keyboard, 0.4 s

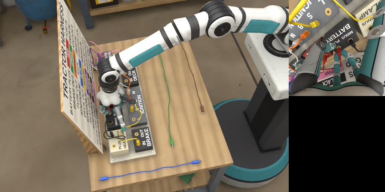R -190 1072 643, -9 100 -2, -98 -9 -18, 22, tips 0 -18 147, 113 -37 129, 11 16 147, -11 15 147, -113 -36 129. Base. Camera 1171, -4 84 55, 100 5 0

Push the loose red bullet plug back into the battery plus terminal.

> f3 w1 x16 middle -1 -2 -1 ring 0 -1 0
